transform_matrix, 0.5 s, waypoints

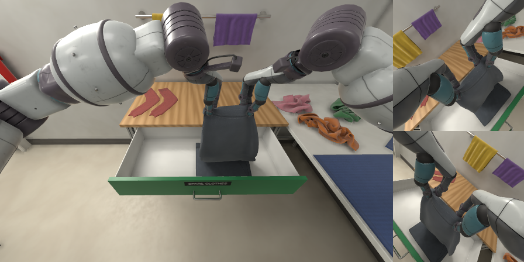R 643 -179 403, -1 5 -100, 94 35 1, 0, tips 24 49 153, 33 69 155, 6 64 153. L 641 -49 402, -2 -5 -100, -94 34 0, 0, tips 19 -53 151, 26 -68 154, 6 -68 154. Base. Head 0 42. Camera 237 0 672, 74 0 -67, 0 -100 0
right matrix: -0.352 0.936 -0.005 0.643 0.935 0.352 0.045 -0.179 0.044 0.011 -0.999 0.403; gripper: 0.000; thumb: 0.024 0.049 0.153; index: 0.033 0.069 0.155; middle: 0.006 0.064 0.153
left matrix: -0.338 -0.941 -0.024 0.641 -0.939 0.339 -0.052 -0.049 0.057 0.005 -0.998 0.402; gripper: 0.000; thumb: 0.019 -0.053 0.151; index: 0.026 -0.068 0.154; middle: 0.006 -0.068 0.154
base: 0.000 0.000 0.000
head: 0.000 0.734

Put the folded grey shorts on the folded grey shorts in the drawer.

right matrix: -0.353 0.936 -0.013 0.553 0.934 0.353 0.054 -0.162 0.055 0.007 -0.998 0.283; thumb: 0.026 0.080 0.139; index: 0.029 0.045 0.145; middle: 0.006 0.055 0.149
left matrix: -0.338 -0.941 -0.026 0.551 -0.940 0.339 -0.049 -0.032 0.055 0.008 -0.998 0.281; thumb: 0.025 -0.078 0.140; index: 0.029 -0.046 0.145; middle: 0.007 -0.059 0.149
